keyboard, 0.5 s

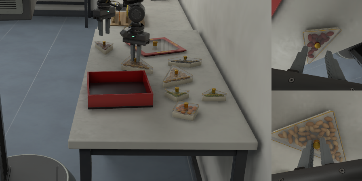R 13 646 1839, 0 100 0, -89 0 45, 15. L -143 599 2083, 0 100 0, -61 0 -79, 38. Base. Camera 691, 1 40 92, 100 -2 0

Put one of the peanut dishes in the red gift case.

R> r47 s1 x6
